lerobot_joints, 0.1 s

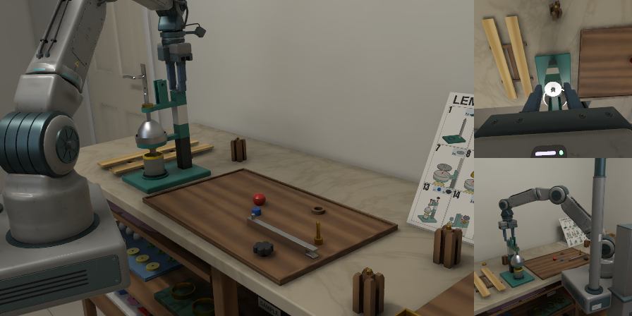R joints -53 37 -3 69 2 74 34, 441 473 260, 0 0 -100, 28 -96 0, 41. Torso joints 575. Camera 77 -929 486, 34 89 -30, 93 -37 -6
{"j1.pos": -52.7, "j2.pos": 37.4, "j3.pos": -2.8, "j4.pos": 68.7, "j5.pos": 1.9, "j6.pos": 74.1, "j7.pos": 33.9, "grip.pos": 38, "t1.pos": 575.5}

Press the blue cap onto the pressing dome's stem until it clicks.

{"j1.pos": -52.7, "j2.pos": 37.1, "j3.pos": -2.8, "j4.pos": 68.2, "j5.pos": 1.9, "j6.pos": 74.9, "j7.pos": 33.8, "grip.pos": 38, "t1.pos": 575.6}
